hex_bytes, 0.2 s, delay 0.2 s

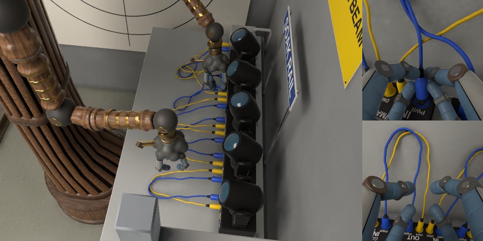R -12 1232 655, 9 100 0, 66 -6 75, 43, tips 0 -31 179, 32 0 179, 1 31 179, -31 0 179. L 197 1325 1115, 11 92 -37, -57 36 74, 22, tips 0 16 179, 19 0 175, 3 -25 179, -20 4 176. Base. Camera 1391, 1 82 57, 100 -2 0

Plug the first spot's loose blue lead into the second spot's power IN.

800800800800800800C7C8008008008008008008008008008008008007FC7FF803800800800F74800800800800800800800800800800800800800800800
